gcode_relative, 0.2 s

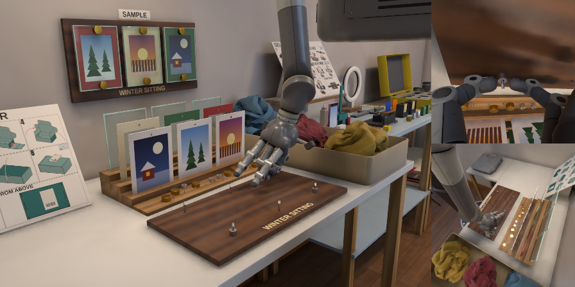R 419 -302 30, 30 8 -95, 13 98 12, 18, tips 0 -22 158, 30 124 157, 0 20 161, -30 125 157. Camera 16 666 401, 50 -83 -25, -86 -51 -3

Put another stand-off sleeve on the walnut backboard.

G91 G1 X1.9 Y0.7 Z12.2 A-0.1 B0.2 C0.2 S18.2
